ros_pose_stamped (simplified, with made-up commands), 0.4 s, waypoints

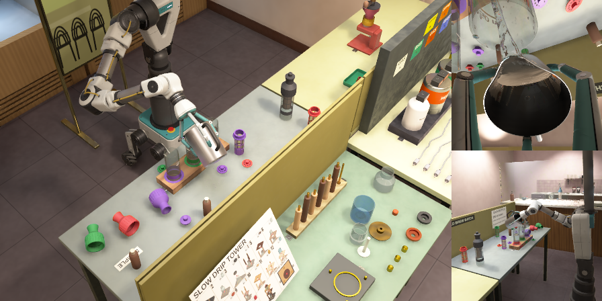R 736 -396 204, 84 -14 -53, 48 66 58, 96, tips 0 -54 199, 48 26 199, -46 28 200. Base. Camera 1649 -1283 1546, -46 50 -73, 74 67 -1
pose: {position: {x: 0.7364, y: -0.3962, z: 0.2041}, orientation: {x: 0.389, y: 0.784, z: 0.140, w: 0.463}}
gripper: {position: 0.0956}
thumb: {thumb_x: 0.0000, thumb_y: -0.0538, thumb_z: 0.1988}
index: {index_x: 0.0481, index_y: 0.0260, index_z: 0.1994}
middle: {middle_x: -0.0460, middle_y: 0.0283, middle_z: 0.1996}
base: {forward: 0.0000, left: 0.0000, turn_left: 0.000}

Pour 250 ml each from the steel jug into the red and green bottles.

pose: {position: {x: 0.7361, y: -0.3963, z: 0.2071}, orientation: {x: 0.387, y: 0.780, z: 0.141, w: 0.471}}
gripper: {position: 0.0808}
thumb: {thumb_x: 0.0000, thumb_y: -0.0198, thumb_z: 0.1938}
index: {index_x: 0.0035, index_y: 0.0025, index_z: 0.1895}
middle: {middle_x: -0.0037, middle_y: 0.0027, middle_z: 0.1894}
base: {forward: 0.0001, left: 0.0001, turn_left: 0.000}
